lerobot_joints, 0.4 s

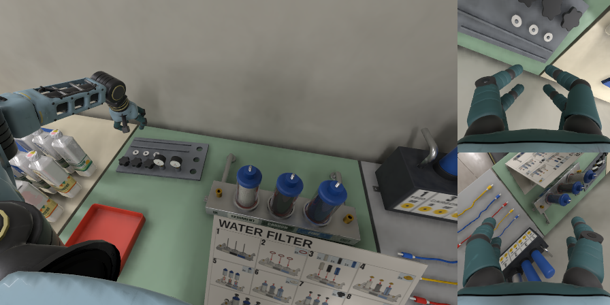R joints 36 106 -22 94 -47 96 115, 375 -435 1254, 12 47 -88, 34 81 48, 112, tips 19 -66 131, 19 66 131, -19 66 131, -19 -66 131. L joints 76 76 -95 71 77 -55 -46, 508 603 974, 27 25 -93, -67 74 0, 33, tips 18 25 131, 19 -24 131, -19 -25 131, -19 24 131. Torso joints 812. Base. Head 25 50. Camera 123 33 1508, 58 27 -76, 42 -91 0
{"right_j1.pos": 35.6, "right_j2.pos": 106.1, "right_j3.pos": -21.6, "right_j4.pos": 94.5, "right_j5.pos": -47.3, "right_j6.pos": 95.9, "right_j7.pos": 115.1, "right_grip.pos": 100, "right_thumb_x.pos": 18.6, "right_thumb_y.pos": -65.9, "right_thumb_z.pos": 131.1, "right_index_x.pos": 18.6, "right_index_y.pos": 65.7, "right_index_z.pos": 131.2, "right_middle_x.pos": -18.6, "right_middle_y.pos": 65.7, "right_middle_z.pos": 131.2, "right_ring_x.pos": -18.6, "right_ring_y.pos": -65.8, "right_ring_z.pos": 131.2, "left_j1.pos": 76.4, "left_j2.pos": 75.8, "left_j3.pos": -95.5, "left_j4.pos": 71.0, "left_j5.pos": 77.4, "left_j6.pos": -54.6, "left_j7.pos": -45.7, "left_grip.pos": 29, "left_thumb_x.pos": 18.2, "left_thumb_y.pos": 24.6, "left_thumb_z.pos": 131.5, "left_index_x.pos": 18.6, "left_index_y.pos": -24.2, "left_index_z.pos": 131.4, "left_middle_x.pos": -18.6, "left_middle_y.pos": -24.7, "left_middle_z.pos": 131.2, "left_ring_x.pos": -18.6, "left_ring_y.pos": 24.2, "left_ring_z.pos": 131.1, "t1.pos": 812.3, "forward.pos": 0.0, "left.pos": 0.0, "turn_left.pos": 0.0, "pan.pos": 24.9, "tilt.pos": 49.8}

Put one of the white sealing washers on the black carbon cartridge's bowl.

{"right_j1.pos": 35.7, "right_j2.pos": 106.1, "right_j3.pos": -21.7, "right_j4.pos": 94.5, "right_j5.pos": -47.3, "right_j6.pos": 95.9, "right_j7.pos": 115.0, "right_grip.pos": 100, "right_thumb_x.pos": 18.6, "right_thumb_y.pos": -65.8, "right_thumb_z.pos": 131.2, "right_index_x.pos": 18.6, "right_index_y.pos": 65.7, "right_index_z.pos": 131.2, "right_middle_x.pos": -18.6, "right_middle_y.pos": 65.7, "right_middle_z.pos": 131.2, "right_ring_x.pos": -18.6, "right_ring_y.pos": -65.7, "right_ring_z.pos": 131.2, "left_j1.pos": 64.3, "left_j2.pos": 66.1, "left_j3.pos": -97.2, "left_j4.pos": 57.8, "left_j5.pos": 80.8, "left_j6.pos": -41.0, "left_j7.pos": -46.3, "left_grip.pos": 29, "left_thumb_x.pos": 18.2, "left_thumb_y.pos": 24.7, "left_thumb_z.pos": 131.5, "left_index_x.pos": 18.6, "left_index_y.pos": -24.5, "left_index_z.pos": 131.4, "left_middle_x.pos": -18.6, "left_middle_y.pos": -24.9, "left_middle_z.pos": 131.4, "left_ring_x.pos": -18.6, "left_ring_y.pos": 24.1, "left_ring_z.pos": 131.4, "t1.pos": 812.3, "forward.pos": 0.0, "left.pos": 0.1, "turn_left.pos": 0.0, "pan.pos": 24.8, "tilt.pos": 49.9}
